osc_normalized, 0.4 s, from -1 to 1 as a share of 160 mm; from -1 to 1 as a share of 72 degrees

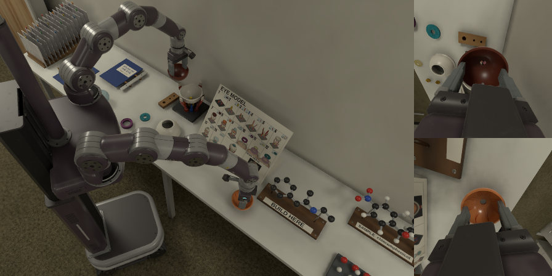R 569 -335 51, 1 0 -100, -53 -85 -1, 65. L 517 376 219, -2 0 -100, 92 40 -1, 78. Base. Camera 162 -811 1275, 25 55 -80, 93 -37 4

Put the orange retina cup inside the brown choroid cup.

[0.000, -0.002, -0.001, 0.000, 0.002, 0.000, -0.47, 0.097, -0.196, 0.014, 0.003, -0.001, -0.066, -0.75, 0.000, 0.000, 0.000]
